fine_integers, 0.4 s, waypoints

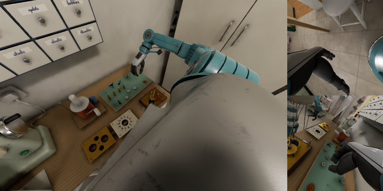R 406 -447 903, -4 4 -100, 34 94 3, 15, tips 15 32 125, 23 62 125, 6 62 125. L 103 306 611, -63 -10 -77, -52 -68 51, 96, tips 15 12 123, 21 -106 124, 4 -106 125. Base. Camera 104 -59 1362, 31 -46 -83, -83 -56 0
40628,-44714,90342,-5260,-30511,-537,1481,1473,3231,12463,2328,6204,12526,601,6221,12495,10300,30579,61102,24635,-10078,-8294,9600,1517,1194,12311,2121,-10564,12425,410,-10617,12530,0,0,0

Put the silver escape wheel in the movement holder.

52848,-46220,86694,-12560,-28803,-45,1469,1491,3292,12417,2330,6197,12527,603,6209,12493,10293,30585,61097,24634,-10075,-8298,9600,1517,1194,12311,2121,-10562,12426,410,-10615,12531,1,7,1
